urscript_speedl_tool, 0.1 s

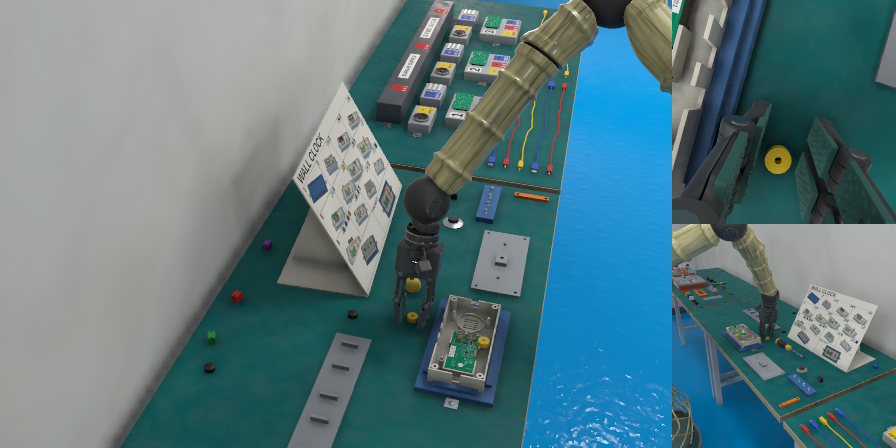R 151 1079 1213, -8 97 -24, -96 -1 29, 32. Base. Camera 1105, 0 58 81, 100 0 0

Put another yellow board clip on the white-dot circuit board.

speedl(in_tool([0.000, -0.004, 0.003, 0.00, 0.00, 0.00]), a=5)
rq_move(227)
set_base([0.000, 0.000, 0.00])
